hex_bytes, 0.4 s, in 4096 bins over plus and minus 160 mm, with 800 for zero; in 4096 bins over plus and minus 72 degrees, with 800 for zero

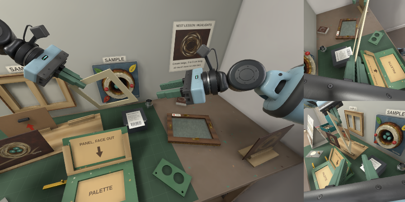R 34 202 336, -89 36 29, 28 -9 96, 35. L -223 187 354, 74 67 10, -14 29 -94, 2. Base. Camera 522, 0 59 81, 100 0 0

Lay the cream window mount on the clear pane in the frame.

92973A9978588836B4AEE800800800800800800FFB800800800
